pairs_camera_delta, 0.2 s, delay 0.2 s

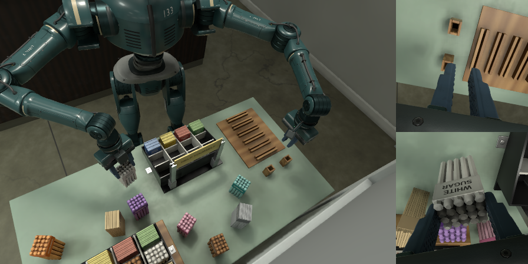R -250 124 828, 8 67 74, 66 -59 46, 53. L 332 35 901, -10 54 83, -51 -75 42, 18. Base. Camera 957, 10 -54 -83

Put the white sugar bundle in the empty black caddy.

R: position x=+71 y=-57 z=+1 rotation rx=-0.5 ry=+1.9 rz=+3.4 grip=-5 | L: position x=+0 y=+0 z=+0 rotation rx=+0.0 ry=-0.1 rz=+0.0 | base forward=+0 left=+0 turn_left=+0.0
